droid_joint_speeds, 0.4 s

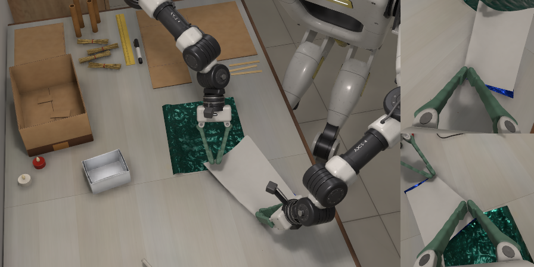R joints 128 27 -112 111 -41 -31 -50, 642 -66 73, 51 34 -79, 55 -84 -1, 1. L joints 118 19 -108 47 -53 46 -153, 706 134 18, -13 -63 -77, -98 22 0, 0. Torso joints 331. Camera 1562 523 1422, -55 -38 -75, -55 84 -3

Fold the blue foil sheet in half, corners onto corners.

[0.00, 0.00, 0.00, 0.00, 0.00, 0.00, 0.00, 0.96, 0.12, 0.08, 0.06, 0.17, -0.08, -0.04, 0.07, 1.00, 0.000]
